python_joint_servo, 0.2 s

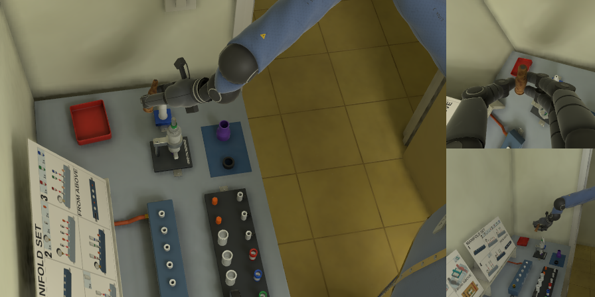R joints 111 31 -113 111 -61 -33 -72, 910 -91 1068, 73 3 -69, -35 -84 -41, 14, tips 0 -20 176, 15 16 178, -15 18 178. Torso joints 689. Base. Camera 364 720 2558, 19 -45 -87, -88 -47 5
arm.servo_j([1.936, 0.539, -1.973, 1.929, -1.057, -0.573, -1.264])
arm.gripper.move(0.014)
arm.move_thumb(0.000, -0.020, 0.176)
arm.move_index(0.015, 0.016, 0.178)
arm.move_middle(-0.015, 0.018, 0.178)
torso.move(0.689)
base.move(0.000, 0.000, 0.000)

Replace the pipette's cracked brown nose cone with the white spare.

arm.servo_j([1.871, 0.492, -1.912, 1.785, -1.107, -0.527, -0.861])
arm.gripper.move(0.000)
arm.move_thumb(0.000, -0.010, 0.172)
arm.move_index(0.015, 0.007, 0.174)
arm.move_middle(-0.015, 0.010, 0.175)
torso.move(0.687)
